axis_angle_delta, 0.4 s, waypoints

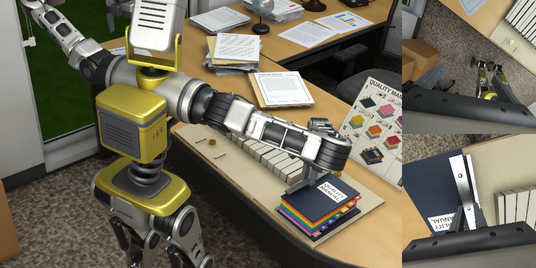R 330 -403 846, 0 0 -100, 34 94 0, 21. L 309 331 1181, 0 0 -100, 0 -100 0, 110. Base. Camera -969 -779 1972, 69 42 -59, 54 -84 2

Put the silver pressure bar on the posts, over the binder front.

right position: 0.0 0.0 -0.3; rotation: 0.24 -0.60 -0.76 0.1; gripper: 0.0
left position: 0.0 0.0 0.0
base: 0.0 0.0 0.0
